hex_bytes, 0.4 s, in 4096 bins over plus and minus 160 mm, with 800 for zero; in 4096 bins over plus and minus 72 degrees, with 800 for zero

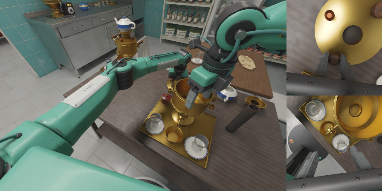R 176 275 247, -1 100 1, 86 0 51, 70. L 213 512 585, 0 100 1, 98 0 -17, 24. Base. Head 15 46. Camera 1275, 0 72 69, 100 0 0

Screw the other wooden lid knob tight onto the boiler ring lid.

8008008008008008005C17F980B8017F7801A149F5800800800800800
